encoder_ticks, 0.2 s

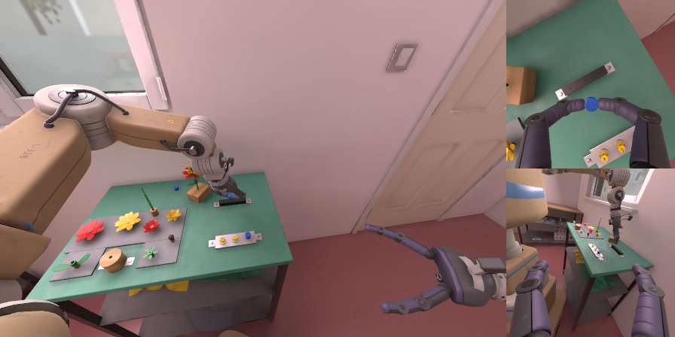R joints 38 49 -25 100 -71 38 115, 356 -154 167, -8 97 -21, 97 12 19, 126, tips 0 -74 146, 0 74 147. L joints 110 35 -115 106 -65 -13 -107, 485 262 77, 38 2 -92, 6 -100 0, 15, tips 0 17 130, 0 -14 130. Torso joints 406. Base. Camera 112 31 530, 75 29 -60, 36 -93 0
2482,2606,1761,3186,1238,2481,3360,126,0,-74,146,0,74,147,3298,2444,744,3255,1305,1905,827,15,0,17,130,0,-14,130,406,0,0,2048

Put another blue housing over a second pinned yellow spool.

2482,2607,1762,3187,1238,2480,3362,126,0,-74,146,0,74,147,3302,2449,757,3396,1281,1870,900,0,0,14,129,0,-11,129,406,0,0,2048
